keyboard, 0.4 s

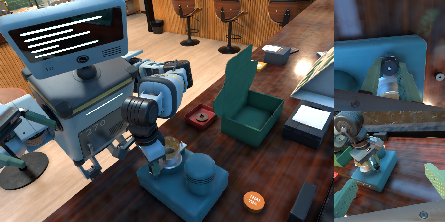R -347 328 365, 89 42 -15, -19 7 -98, 110. L -101 516 417, 0 100 0, -50 0 87, 26. Base. Camera 650, -7 60 80, 99 12 0

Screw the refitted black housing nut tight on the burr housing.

L> q48 z15
